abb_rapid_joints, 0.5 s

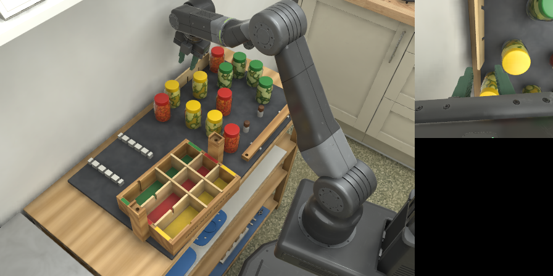R joints 23 49 57 4 63 73, 659 -306 140, 21 -2 -98, -97 12 -21, 36. Torso joints 426. Base. Camera 158 679 1056, 25 -59 -77, -91 -42 3
MoveAbsJ [22.6,48.8,56.5,3.6,63.0,73.3], vmax, fine, tool0;
g_MoveTo 35.9;
Set_torso [426.1];
Set_base [0.0,0.0,0.0];

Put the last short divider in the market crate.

MoveAbsJ [23.8,51.3,52.3,2.9,63.3,76.7], vmax, fine, tool0;
Set_base [0.0,0.1,0.0];
